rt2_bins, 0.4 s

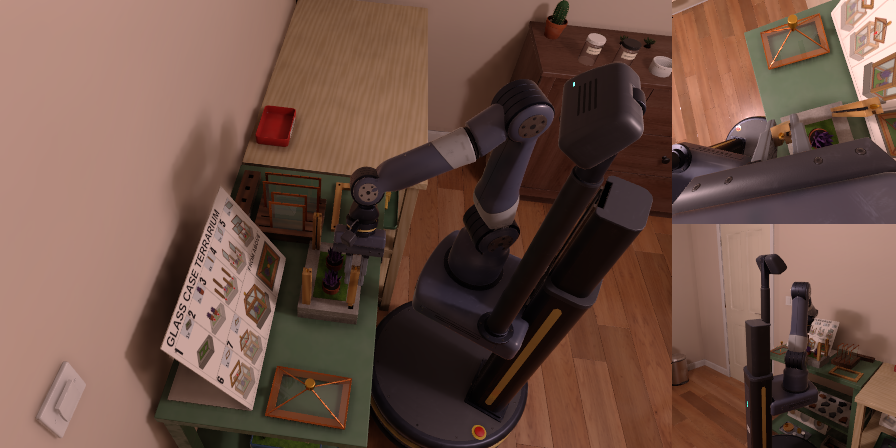R 268 327 180, -18 40 -90, 91 42 1, 20. Base. Camera 8 924 1143, 30 -57 -77, -85 -52 5

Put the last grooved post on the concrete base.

0 126 129 121 126 128 128 255 128 128 128
